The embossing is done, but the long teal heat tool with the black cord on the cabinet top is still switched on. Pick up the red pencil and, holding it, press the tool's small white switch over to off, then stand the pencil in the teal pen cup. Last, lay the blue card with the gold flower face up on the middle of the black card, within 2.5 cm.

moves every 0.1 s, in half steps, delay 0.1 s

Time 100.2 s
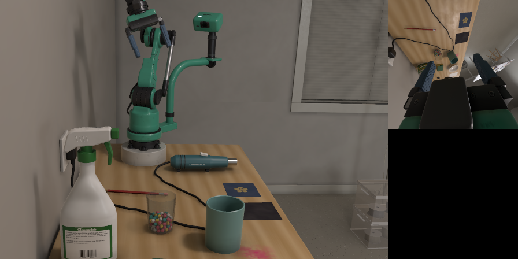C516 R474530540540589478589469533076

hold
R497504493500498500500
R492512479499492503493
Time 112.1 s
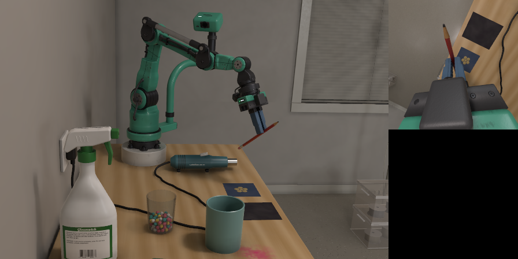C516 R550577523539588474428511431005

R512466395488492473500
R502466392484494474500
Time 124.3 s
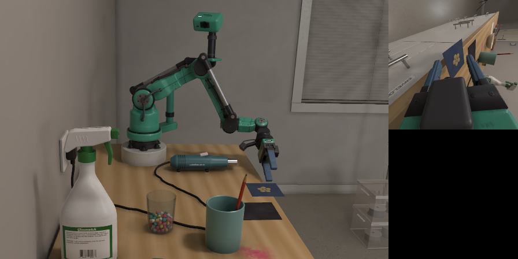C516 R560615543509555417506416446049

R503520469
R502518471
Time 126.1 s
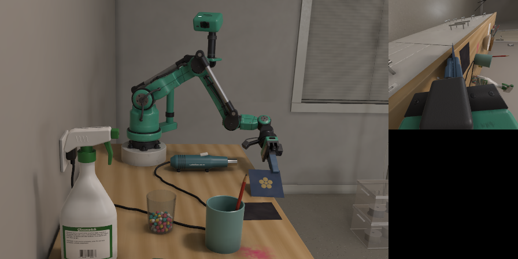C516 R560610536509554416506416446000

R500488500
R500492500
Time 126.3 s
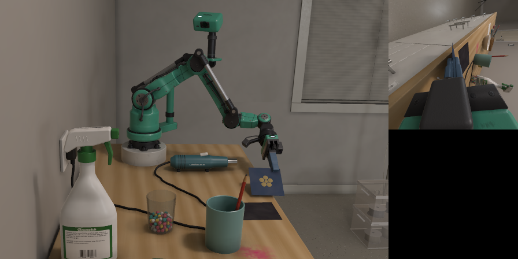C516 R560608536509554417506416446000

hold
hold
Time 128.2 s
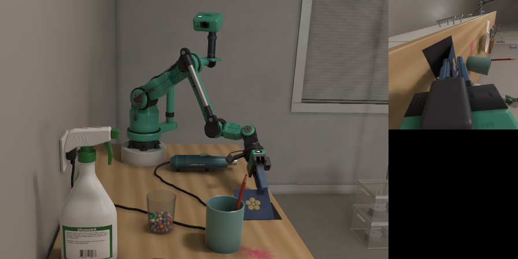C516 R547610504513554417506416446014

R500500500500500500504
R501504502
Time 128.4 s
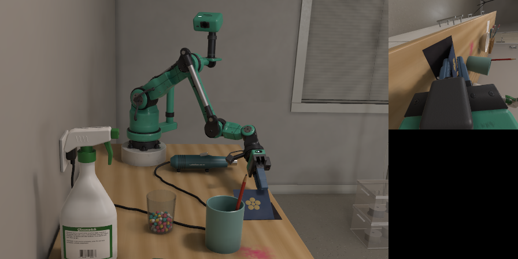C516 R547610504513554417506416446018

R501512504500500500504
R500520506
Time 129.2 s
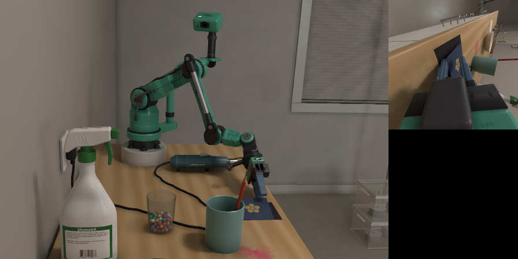C516 R547616505513554417506416446022

hold
R500500504
R499500509
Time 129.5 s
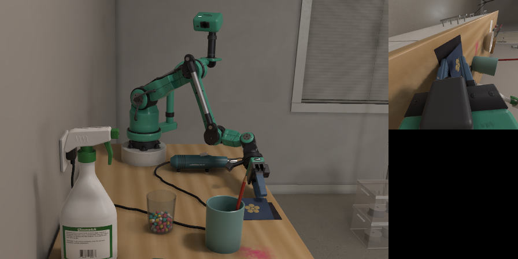C516 R547616505513554417506416446022

R497498516
R497494520500500500512
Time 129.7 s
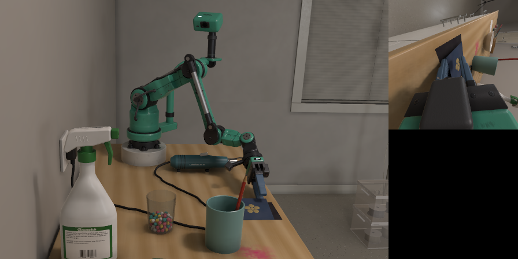C516 R547616507513554417506416446022

R498480524
R499466526500500500531
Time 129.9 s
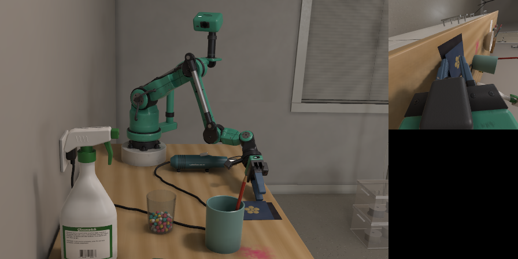C516 R547615509513554417506416446022

R499450526
R498438524500500500531
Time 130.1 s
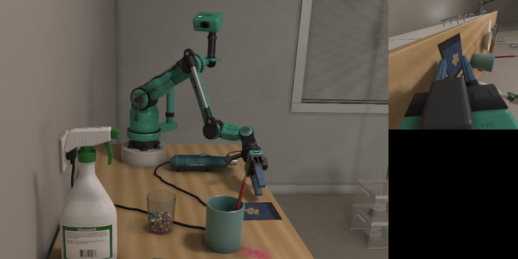C516 R547610512514554417506416446050

R498436522
R497442520500500500506
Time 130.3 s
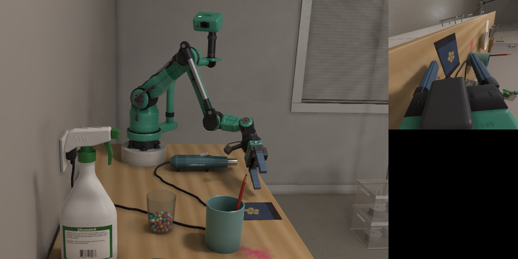C516 R547603515514554417506416446070

R497458514
R497472510
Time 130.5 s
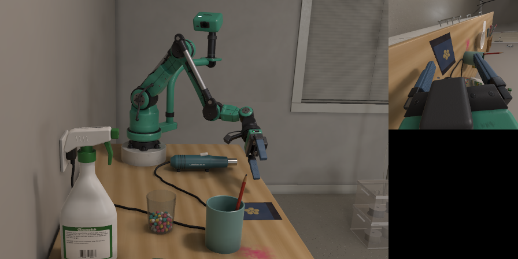C516 R546597517514555417506416446076

R500486504
hold
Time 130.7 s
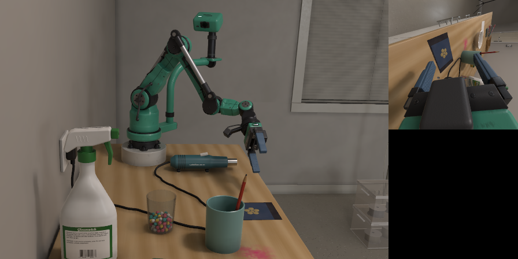C516 R546595518514555417506416446076

hold
hold
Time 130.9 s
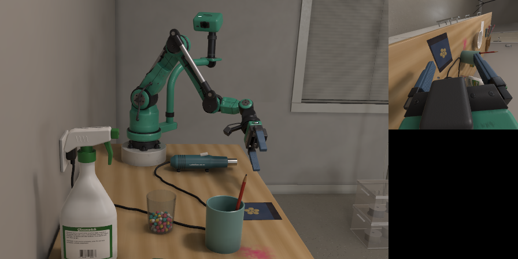C516 R546595518514554417506416446076

hold
hold
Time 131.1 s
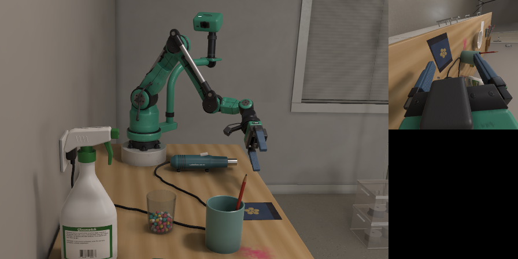C516 R546595518514554417506416446076

hold
hold
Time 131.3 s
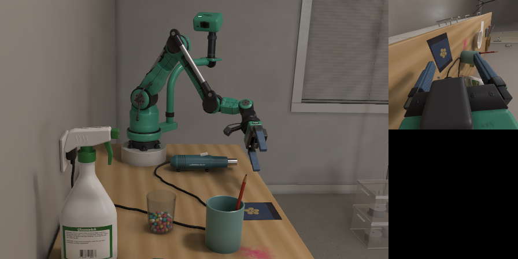C516 R546595518514554417506416446076

hold
hold
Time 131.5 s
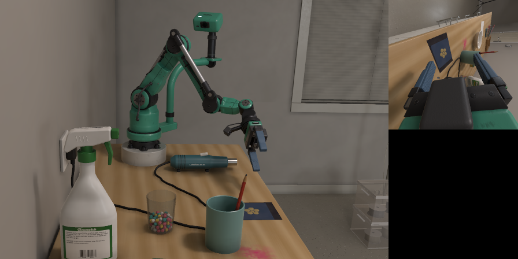C516 R546595518514554417506416446076

done
